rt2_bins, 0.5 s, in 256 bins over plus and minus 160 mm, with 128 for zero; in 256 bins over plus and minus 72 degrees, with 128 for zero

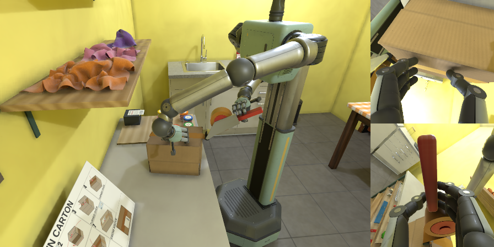R 286 147 312, 63 78 -5, 38 -25 89, 16, tips 0 -18 145, 23 16 147, 0 16 146, -23 15 146. L 587 69 218, -46 -56 -69, 86 -47 -20, 59, tips 0 39 145, 23 -37 146, 0 -38 147, -23 -38 147. Base. Camera 870 863 786, -33 -80 -50, -92 38 -1

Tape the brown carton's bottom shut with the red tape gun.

0 114 136 96 117 110 129 253 128 128 128 128 128 128 128 128 128 128 128 128 128 128 128 128 128 128 104 128 127 128 128 127 129 128 128 128 128 128 128 128 128 128
